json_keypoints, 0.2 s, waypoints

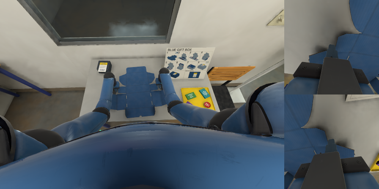R 543 -222 42, 0 0 -100, -1 -100 0, 0. L 547 190 42, 0 0 -100, -1 -100 0, 0. Base. Head -6 66. Camera 90 -6 917, 40 -4 -91, -11 -99 0
{"right": {"points": [543.4, -221.8, 161.9, 543.3, -211.8, 41.9, 543.1, -231.8, 41.9]}, "left": {"points": [546.6, 190.5, 162.4, 546.8, 180.4, 42.4, 547.0, 200.4, 42.4]}, "base": [0.0, 0.0, 0.000], "head": [-0.106, 1.151]}

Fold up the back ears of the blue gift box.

{"right": {"points": [542.8, -224.7, 142.9, 542.9, -214.6, 22.9, 542.7, -234.6, 22.9]}, "left": {"points": [545.8, 193.5, 143.2, 546.1, 183.4, 23.2, 546.4, 203.4, 23.2]}, "base": [-0.1, 0.0, 0.000], "head": [-0.104, 1.150]}
